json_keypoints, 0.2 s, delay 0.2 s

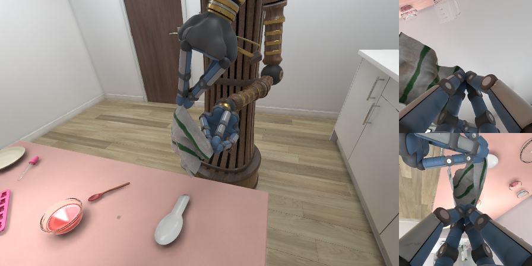R 770 201 1126, 30 -36 -88, 90 -20 39, 0, tips 0 -10 182, 10 0 184, -2 9 183, -12 -1 184. L 771 269 1002, 96 25 12, -17 88 -45, 1, tips 0 11 182, 12 -1 184, 0 -10 184, -12 0 184. Camera 1124 434 1309, -72 -41 -56, -46 89 -7
{"right": {"points": [734.1, 243.7, 1231.7, 761.5, 202.7, 1121.8, 779.5, 198.8, 1129.6], "thumb": [0.0, -9.8, 181.7], "index": [10.1, 0.3, 183.8], "middle": [-2.2, 9.3, 183.3], "ring": [-11.6, -0.7, 184.2]}, "left": {"points": [655.5, 238.4, 986.9, 768.8, 277.8, 997.1, 772.4, 259.6, 1006.3], "thumb": [0.0, 10.7, 182.1], "index": [11.7, -0.6, 184.3], "middle": [0.0, -9.6, 183.6], "ring": [-11.6, -0.1, 184.0]}}

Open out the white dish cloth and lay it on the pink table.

{"right": {"points": [734.1, 243.6, 1231.7, 761.5, 202.6, 1121.9, 779.5, 198.6, 1129.7], "thumb": [0.0, 9.1, 170.8], "index": [-19.0, 0.4, 168.5], "middle": [-0.5, -18.4, 168.3], "ring": [18.8, 0.2, 168.1]}, "left": {"points": [655.5, 238.3, 986.8, 769.0, 277.5, 997.2, 772.4, 259.9, 1006.1], "thumb": [0.0, -11.5, 171.7], "index": [-16.4, 0.1, 168.1], "middle": [0.0, 17.8, 168.2], "ring": [12.7, -0.1, 165.7]}}
